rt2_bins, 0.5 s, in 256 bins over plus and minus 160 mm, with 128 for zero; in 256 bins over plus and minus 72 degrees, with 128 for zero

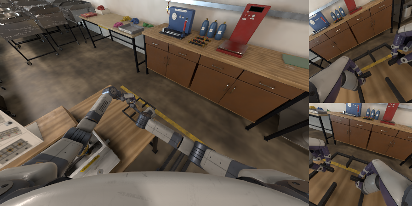R 541 69 858, 29 34 -89, 76 -65 0, 0, tips 16 36 124, 17 55 125, 7 45 63, -10 42 56, -22 42 51. L 628 171 858, -15 -18 -97, -76 65 0, 0, tips 16 -37 124, 16 -55 125, 6 -45 63, -10 -43 56, -22 -42 51. Base. Head 0 52. Camera 127 0 1524, 62 0 -79, 0 -100 0

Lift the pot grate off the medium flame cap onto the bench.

0 128 128 107 128 128 128 255 128 128 128 128 128 128 128 128 128 128 128 128 128 128 128 128 128 107 128 128 128 255 128 128 128 128 128 128 128 128 128 128 128 128 128 128 128 128 128 128 128 128
